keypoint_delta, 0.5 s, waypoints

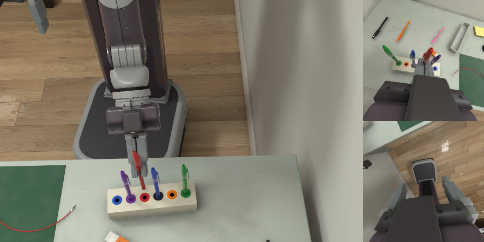R -344 579 637, 0 100 0, -99 0 16, 94. L -109 726 385, 7 64 -76, -100 0 -9, 6. Camera 847, -3 83 56, 100 4 0

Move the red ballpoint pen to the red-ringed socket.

R499500500 L501504486507500500495499499
